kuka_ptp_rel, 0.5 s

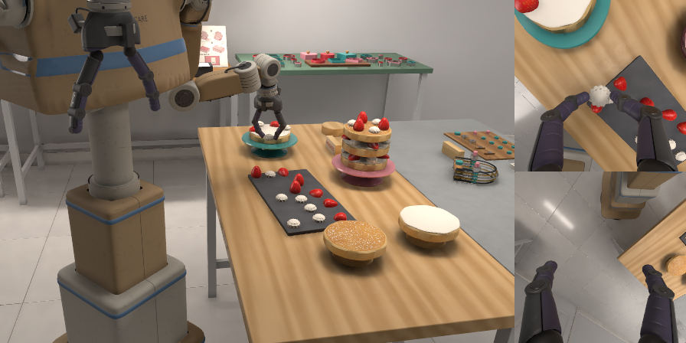R joints 128 32 -109 107 -84 32 71, 366 -250 1300, 0 0 -100, 0 100 0, 126, tips 0 -74 146, 0 74 147. L joints -15 -2 56 119 17 -102 122, 93 555 989, -4 19 -98, 98 22 0, 30, tips 0 23 146, 0 -24 147. Torso joints 731. Base. Camera 960 -708 1522, -54 74 -40, 80 59 3

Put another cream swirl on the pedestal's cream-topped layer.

R: PTP_REL {A1 -0.01, A2 -0.01, A3 -0.03, A4 -0.05, A5 0.00, A6 0.00, A7 -0.05}
L: PTP_REL {A1 6.07, A2 11.60, A3 19.48, A4 -19.79, A5 5.29, A6 2.92, A7 -9.37}
L: GRIP(14.8)
